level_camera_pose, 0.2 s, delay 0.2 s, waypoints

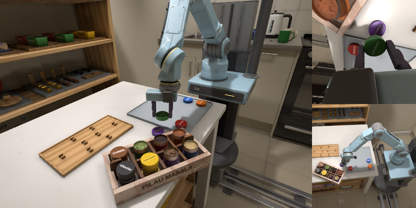R 34 322 542, -2 99 -12, -99 0 17, 46. Base. Camera 400, -2 46 89, 100 3 0
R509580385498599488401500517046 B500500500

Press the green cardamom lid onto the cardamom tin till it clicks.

R497576361497599488402500518037 B500501500
